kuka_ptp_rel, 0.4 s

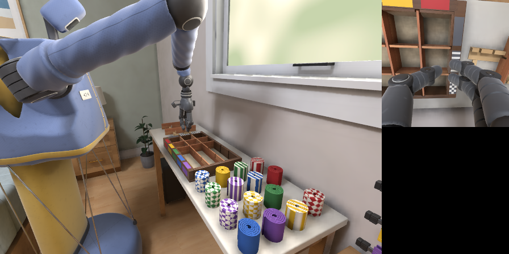R joints 111 17 -109 116 -66 13 84, 619 62 107, -2 7 -100, -25 97 7, 12, tips 0 -18 176, 15 17 178, -15 17 178. Torso joints 587. Base. Camera 531 -929 434, 11 94 -31, 99 -12 -3

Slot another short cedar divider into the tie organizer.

PTP_REL {A1 -1.05, A2 -9.38, A3 2.82, A4 -4.13, A5 -0.44, A6 0.26, A7 7.81}
